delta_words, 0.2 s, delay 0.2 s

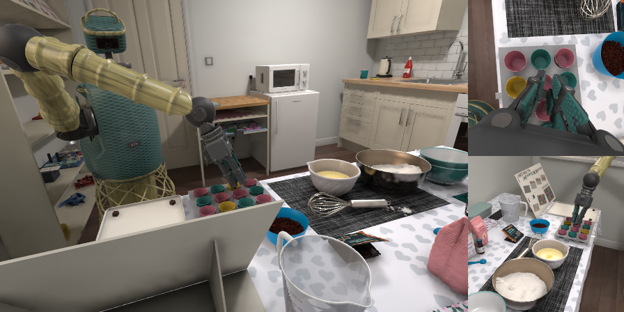R -7 339 669, 41 91 -2, -6 0 -100, 14. Base. Camera 424, -2 37 93, 100 5 0

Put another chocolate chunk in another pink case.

R right 16 down 5 tipaway 0 close 3 B500500500
